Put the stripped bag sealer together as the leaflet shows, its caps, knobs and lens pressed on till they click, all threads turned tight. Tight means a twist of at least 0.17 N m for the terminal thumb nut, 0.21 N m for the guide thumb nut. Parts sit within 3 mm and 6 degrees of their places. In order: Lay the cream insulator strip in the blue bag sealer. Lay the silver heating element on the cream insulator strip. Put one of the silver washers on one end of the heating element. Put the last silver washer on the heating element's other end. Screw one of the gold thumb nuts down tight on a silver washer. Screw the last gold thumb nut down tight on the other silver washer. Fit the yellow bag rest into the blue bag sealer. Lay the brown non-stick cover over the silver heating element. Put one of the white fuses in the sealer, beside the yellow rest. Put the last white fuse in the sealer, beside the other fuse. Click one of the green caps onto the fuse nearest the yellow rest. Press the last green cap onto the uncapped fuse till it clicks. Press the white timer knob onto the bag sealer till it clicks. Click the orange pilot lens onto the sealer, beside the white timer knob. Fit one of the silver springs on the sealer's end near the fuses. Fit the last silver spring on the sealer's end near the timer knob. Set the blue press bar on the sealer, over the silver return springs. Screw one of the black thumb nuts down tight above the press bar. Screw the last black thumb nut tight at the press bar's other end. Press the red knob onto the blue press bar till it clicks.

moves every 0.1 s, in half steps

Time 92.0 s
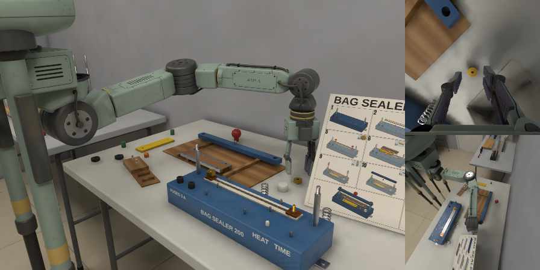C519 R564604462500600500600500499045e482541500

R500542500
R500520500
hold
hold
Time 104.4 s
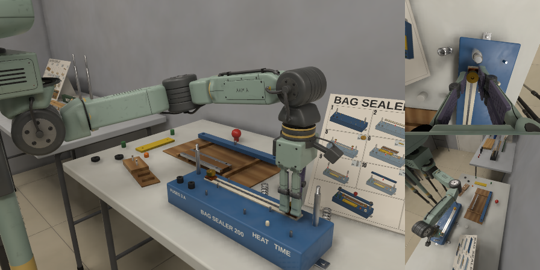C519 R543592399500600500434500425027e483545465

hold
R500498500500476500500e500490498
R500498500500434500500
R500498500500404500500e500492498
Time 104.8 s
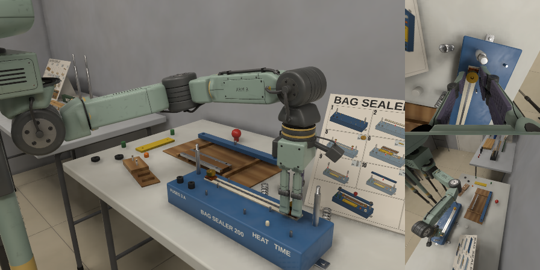C519 R543592399500600500451500413029e483544465

R500500500500392500500
R500500500500392500500e500492498
R500500500500390500500
R502500500500388500500e498490502
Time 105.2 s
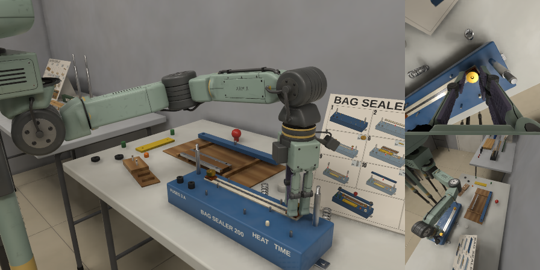C519 R543592399500600500526500403029e483543465

R500500500500390500500
R500500500500392500500e498492502
R500500500500390500500
R500500500500388500500e498492502
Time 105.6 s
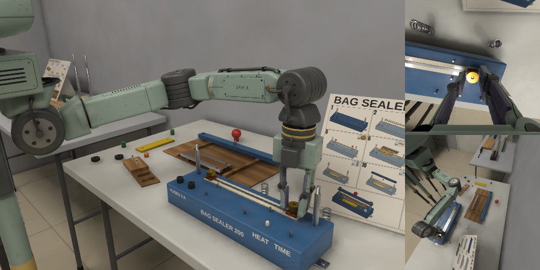C519 R543592399500600500586500449029e483542465

R500500500500388500500
R500500500500390500500e498486500
R500500500500392500500
R500498500500388500500
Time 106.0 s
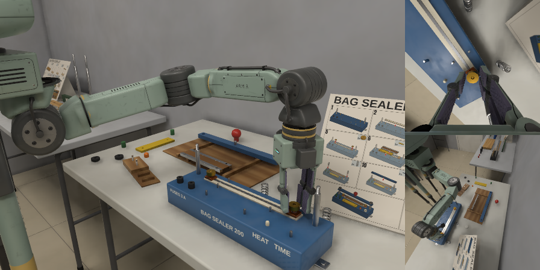C519 R543592399500600500597500525029e482540465

R500500500500390500500e498490500
R500500500500388500500
R500500500500388500500e498488500
R500500500500390500500
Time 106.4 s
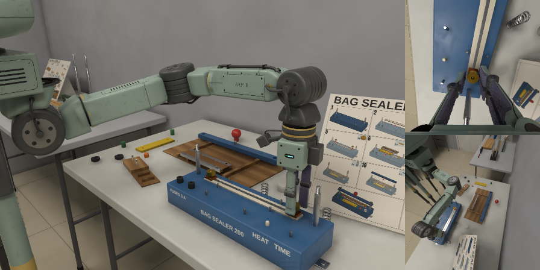C519 R543592399500600500551500586029e482538465

R500500500500390500500e498486498
R500500500500388500500
R500500500500390500500e496484499
R500500500500392500500
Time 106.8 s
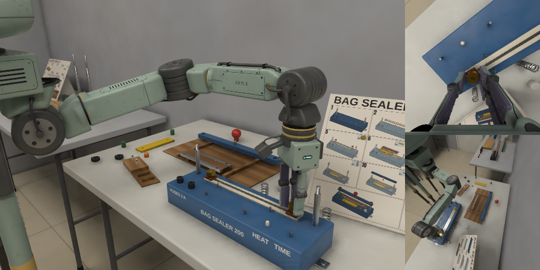C519 R543592399500600500474500597029e482535465

R500500500500392500500e496484499
R500500500500390500500
R500500500500390500500e496484499
R500500500500392500500
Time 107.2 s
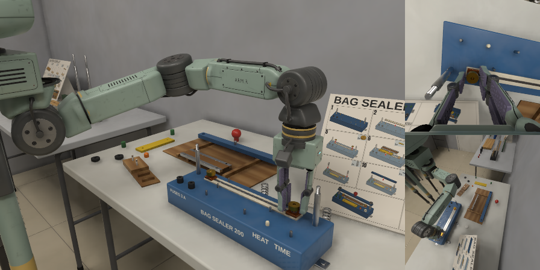C519 R543592399500600500414500551029e481532464

R500500500500390500500e494480499
R500500500500388500500
R502498500500390498500
R500500500500414500500e497486497
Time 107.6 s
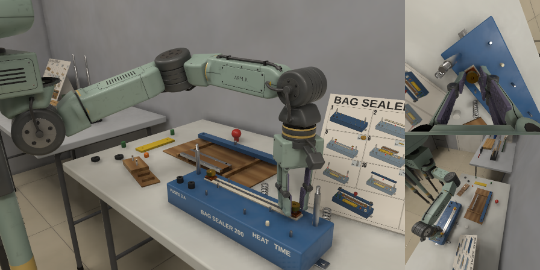C519 R543592399500600500403500476029e480529464

R500500502500454500500
hold
hold
R500500498500500500484
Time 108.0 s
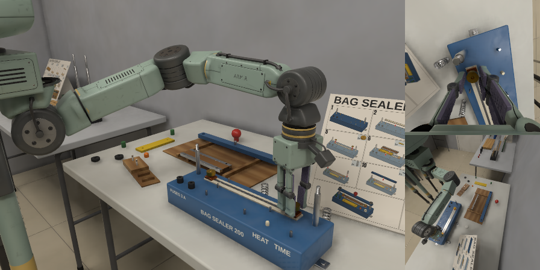C519 R543592399500600500410500457029e480528464

hold
hold
hold
hold
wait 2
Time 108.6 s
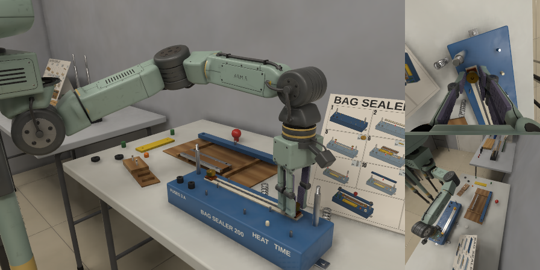C519 R543592399500600500410500457025e480528463

hold
hold
hold
hold
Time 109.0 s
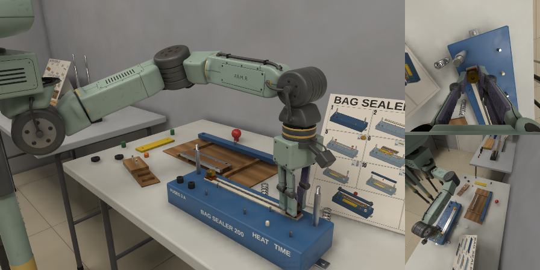C519 R543592399500600500410500457022e480528464

hold
R498500500500524500500
R498500500500566500500
R498500500500598500500e503514505
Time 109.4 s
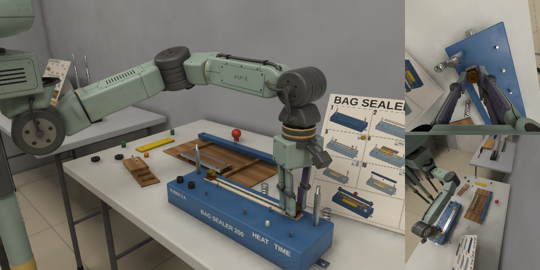C519 R543592399500600500403500475022e480529464

R498500500500610502500
R498500500500612502500e504514501
R498500500500612500500
R498500500500610500500
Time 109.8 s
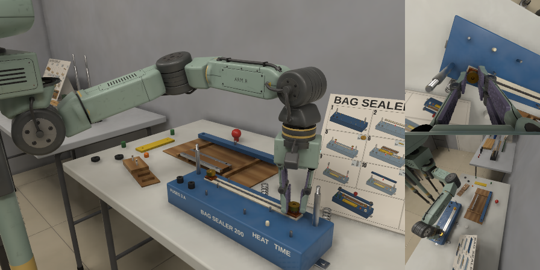C519 R543592399500600500414500550022e481532465

R500498500500610500500e504514501
R500498500500610500500
R500498500500612500500e502510500
R500498502500612500500
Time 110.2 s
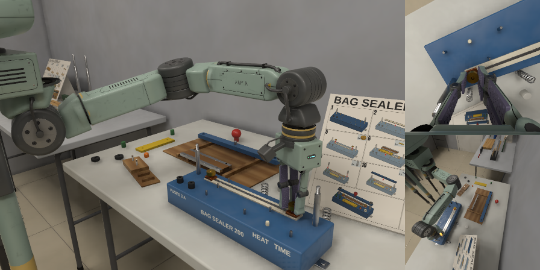C519 R543592399500600500474500597022e482535465

R500498500500612500500e502510500
R500498500500612500500
R500498500500612500500e502510500
R500498500500610500500
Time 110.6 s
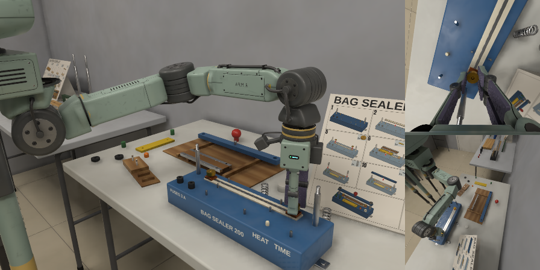C519 R543592399500600500541500591022e482538465

R500498500500610500500e502506498
R500498500500610500500
R500498500500610500500e502508498
R500498500500612500500
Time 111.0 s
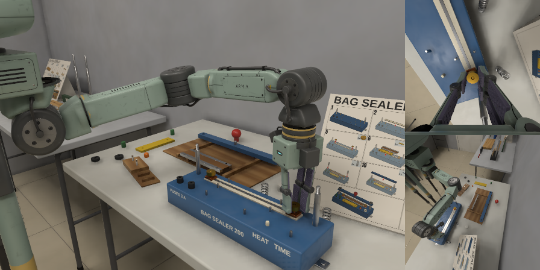C519 R543592399500600500593500536022e482540465

R500498500500612500500e502508498
R500498500500610500500
R500498498500612500500e500504500
R500498498500610500500
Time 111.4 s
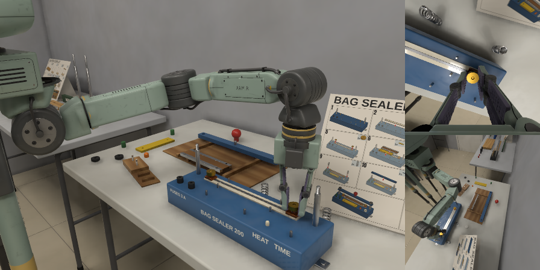C519 R543592399500600500587500450022e483542465

R500498498500610500500e500500498
R500498498500612500500
R500498498500610500500
R500498498500610500500e500506500
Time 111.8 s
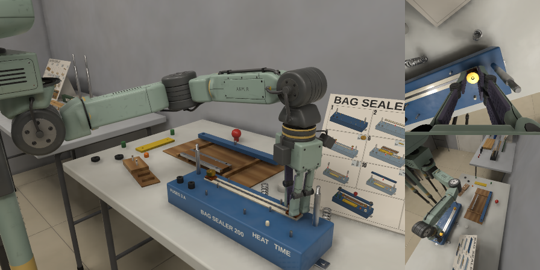C519 R543592399500600500526500404022e483544465

R498498498500608500500
R498498498500610500500e500500500
R498498498500610500500
R498498500500590500500
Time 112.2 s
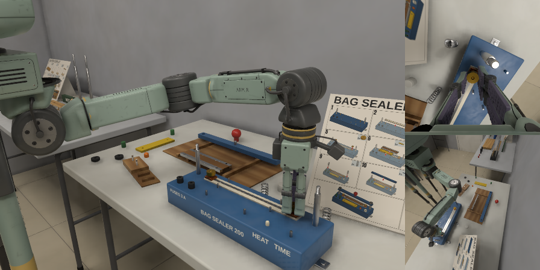C519 R543592399500600500451500413022e483544465

R498498500500546500500
hold
hold
R498498500500500502510
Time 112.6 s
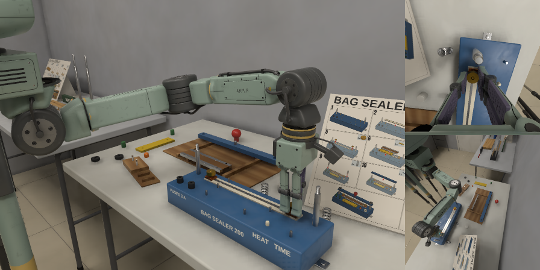C519 R543592399500600500435500424022e483545465

R498498500500500502507
hold
hold
R500500500500492500500
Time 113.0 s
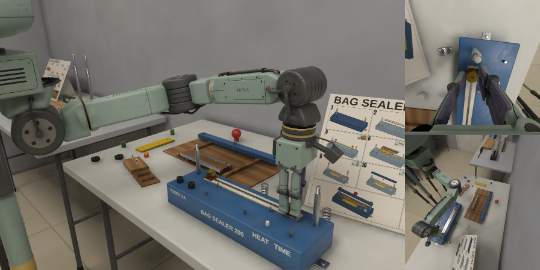C519 R543592399500600500434500425029e483545465

R500500500500456500500e500494500
R500500500500416500500
R500500500500394500500e498488502
R500502500500390500500
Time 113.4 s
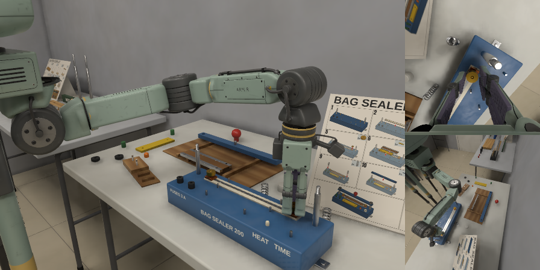C519 R543592399500600500478500403029e483544465

R500500500500390500500
R500500500500390500500e500490498
R500500500500392500500
R500498500500388500500
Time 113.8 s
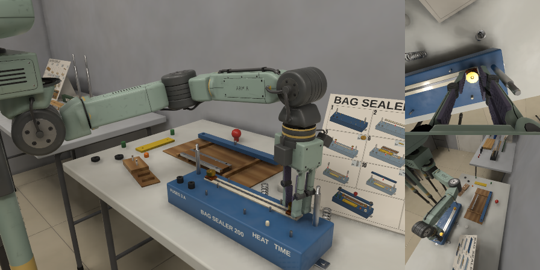C519 R543592399500600500544500410029e483542465

R500500500500390500500e500492498
R500500500500390500500
R500500500500390500500
R500500500500390500500e498492502
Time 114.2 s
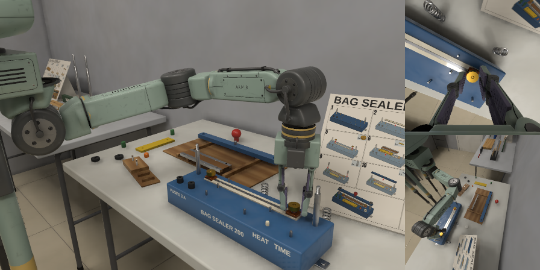C519 R543592399500600500597500476029e483542465

R500500500500388500500
R500498500500390500500e498486500
R500500500500388500500
R502500502500390500500e498488500
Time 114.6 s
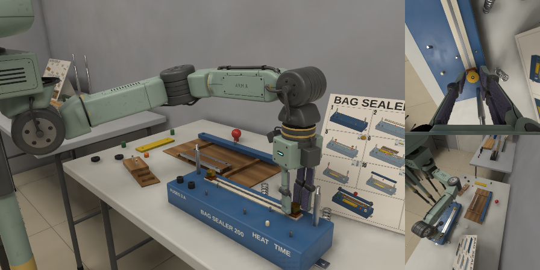C519 R543592399500600500585500552029e482539465

R500500500500390500500
R500500500500388500500e498486498
R500500500500390500500
R500500500498390500500e498486500
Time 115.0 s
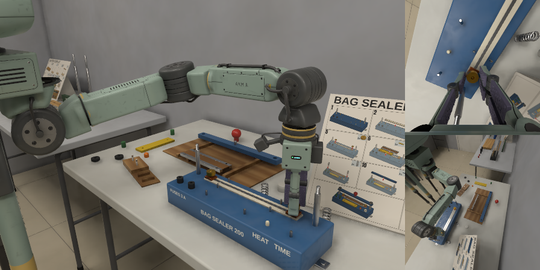C519 R543592399500600500524499597029e482537465

R500500500498390500500
R500500502500388500500e496486501
R500500500500390500500
R500500500500390500500e497482497
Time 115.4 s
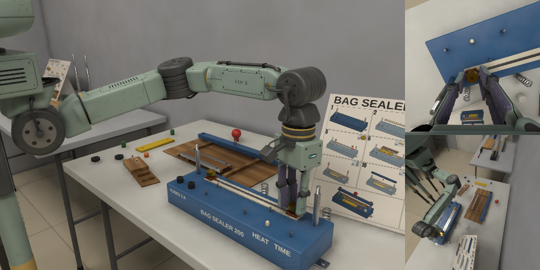C519 R543592399500600500449500586029e481535465

R500500500500390500500
R500498500500388500500e497482497
R500500500500390500500
R500500500500390500500e497482495
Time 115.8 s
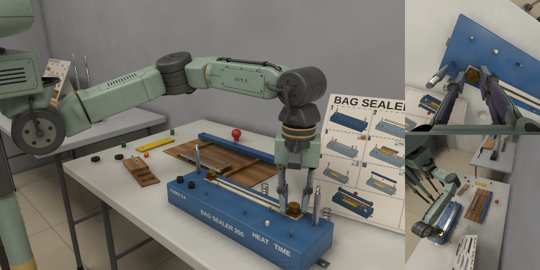C519 R543592399500600500403500525029e481531464

R500500500500388500500
R500498500500396500500e495482497
R500500500498434500500
hold
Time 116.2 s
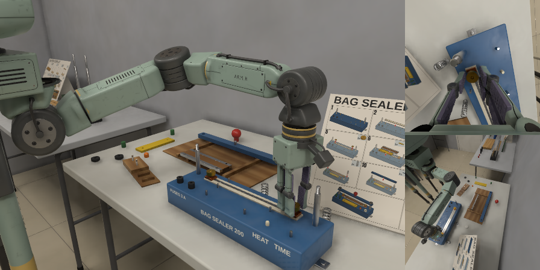C519 R543592399500600500409500459029e480528464

R500500500500496500500
R500500500500500500484
hold
R500500500
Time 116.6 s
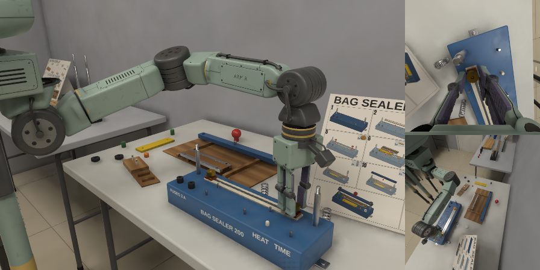C519 R543592399500600500410500457025e480528464

hold
hold
hold
hold
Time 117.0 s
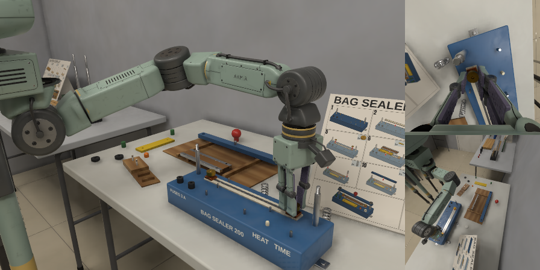C519 R543592399500600500410500457022e480528464

hold
R498500500500508500500
R498500500500544500500
R498500500500584500500e503512503
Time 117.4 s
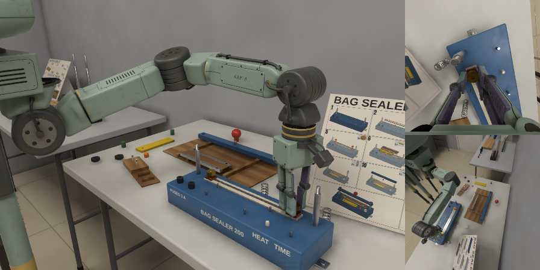C519 R543592399500600500405500468022e480529464

R498500500500606500500
R498500500500612500500e503514503
R498500500500612500500
R498500500500612500500e504514501
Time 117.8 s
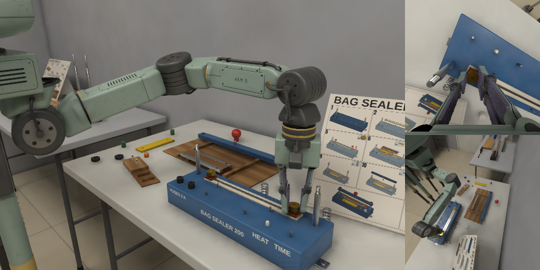C519 R543592399500600500409500542022e481532465

R498500500500610500500
R498500500500610500500e504514501
R498500500500610500500
R498500500500610500500e502510502
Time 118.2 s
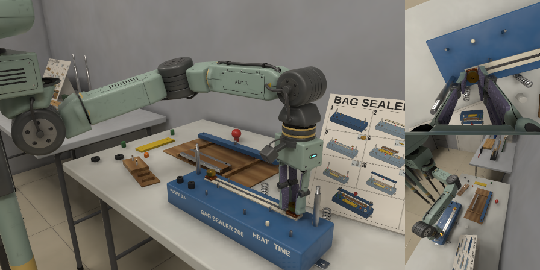C519 R543592399500600500456500590022e482535465

R498500500500610500500
R500500500500612500500
R500500500500612500500e502512500
R500500500500612500500
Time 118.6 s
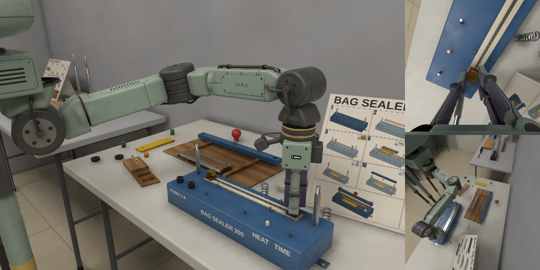C519 R543592399500600500532500595022e482538465

R500500500500610500500e502506498
R500500500500612500500
R500500500500608500500
R500500500500610500500e502508498
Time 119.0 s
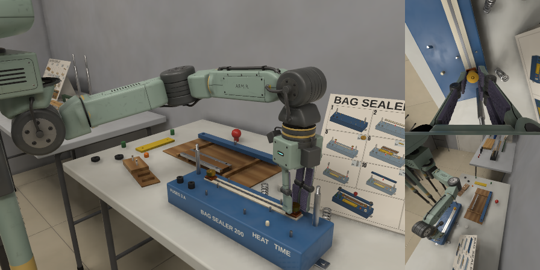C519 R543592399500600500594500535022e482541465

R500500500500610500500
R500500500500612500500e500502500
R500500500500612500500
R500498500500610500500
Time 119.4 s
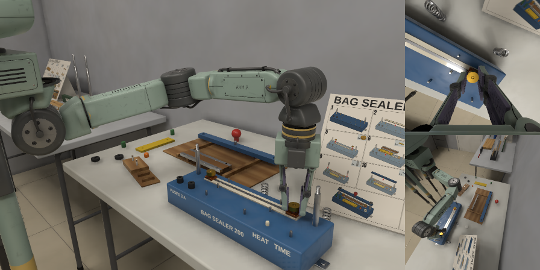C519 R543592399500600500591500459022e483542465

R500498500500610500500e502508498
R500498500500612500500
R500498498500612500500e500500498
R500498498500612500500
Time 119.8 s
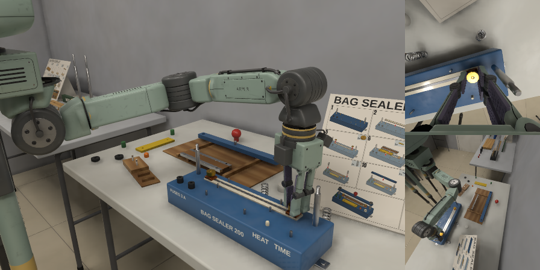C519 R543592399500600500535500406022e483543465

R500498500500608500500
R500498500500610500500e500502500
R500498500500610500500
R500498498500604500500
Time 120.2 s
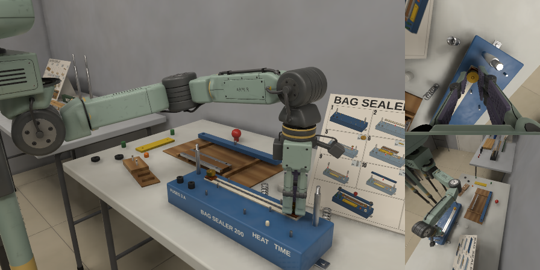C519 R543592399500600500460500409022e483544465

R500498498500566500500
R498498498500530500500
hold
hold
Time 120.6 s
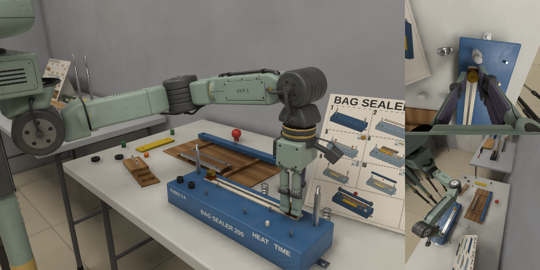C519 R543592399500600500434500425022e483546465

R498498500500498500510
R498498500500498500507e500494500
Re500494500
R500500500500500500500
